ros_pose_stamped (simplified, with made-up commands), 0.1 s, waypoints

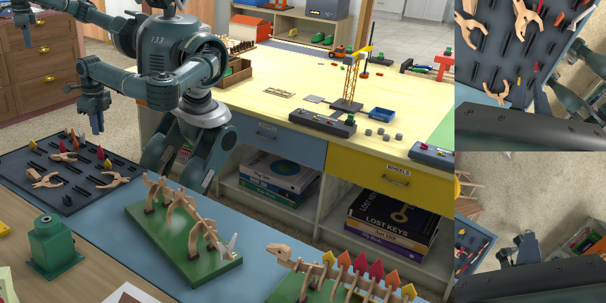R 365 -480 280, -1 0 -100, -48 -88 0, 0. L 380 87 129, 0 0 -100, -90 -44 0, 15. Base. Camera 903 1273 745, -59 -64 -49, -75 66 3
right_pose: {position: {x: 0.3652, y: -0.4798, z: 0.2797}, orientation: {x: -0.969, y: 0.247, z: 0.004, w: 0.001}}
right_gripper: {position: 0.0000}
left_pose: {position: {x: 0.3799, y: 0.0868, z: 0.1290}, orientation: {x: -0.848, y: 0.531, z: 0.001, w: 0.002}}
left_gripper: {position: 0.0149}
base: {forward: 0.0000, left: 0.0000, turn_left: 0.000}

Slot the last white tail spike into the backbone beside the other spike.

right_pose: {position: {x: 0.3652, y: -0.4798, z: 0.2795}, orientation: {x: -0.969, y: 0.246, z: 0.001, w: -0.003}}
right_gripper: {position: 0.0013}
left_pose: {position: {x: 0.3773, y: 0.0118, z: 0.1150}, orientation: {x: -0.791, y: 0.612, z: -0.002, w: 0.000}}
base: {forward: 0.0001, left: 0.0002, turn_left: 0.000}
